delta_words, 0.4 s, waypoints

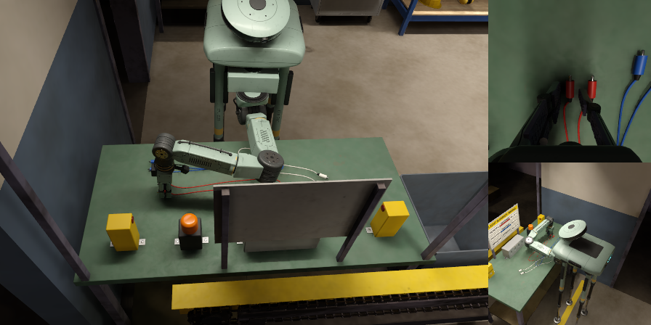R -244 1163 814, -10 99 -1, -9 0 100, 32. Base. Camera 1187, 4 77 64, 100 -5 0

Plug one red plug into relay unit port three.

R left 1 down 5 tipaway 0
